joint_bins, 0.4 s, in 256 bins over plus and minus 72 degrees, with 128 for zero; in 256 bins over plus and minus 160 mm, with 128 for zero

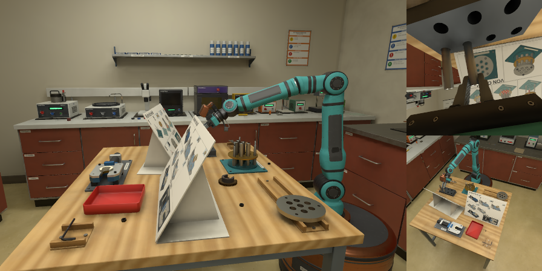R joints -2 0 110 33 19 -39, 816 67 963, 79 21 -58, -26 97 0, 18. Base. Camera 587 1414 1262, 15 -96 -23, -99 -15 0

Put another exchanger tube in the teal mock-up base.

128 125 116 113 140 144 20 128 128 128
